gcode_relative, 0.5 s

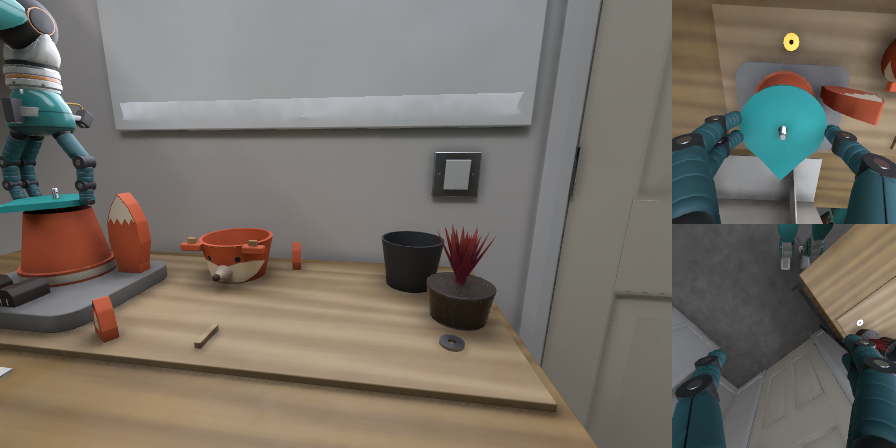R 418 -135 407, 0 0 -100, 0 100 0, 126, tips 0 -75 146, 12 74 147, -12 74 147. L 199 715 163, -1 1 -100, 60 -80 -1, 90, tips 0 54 146, 12 -53 147, -12 -53 147. Base. Head 46 13. Camera 173 67 226, 68 70 -22, 72 -70 0

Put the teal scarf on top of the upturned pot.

T2 G91 G1 X-0.2 Y0.3 Z-9.1 A0.0 B0.0 C0.0 S89.0
T2 M100 (thumb) 0.0 7.7 -0.5
T2 M100 (index) 0.0 -6.2 -0.6
T2 M100 (middle) 0.0 -6.2 0.0
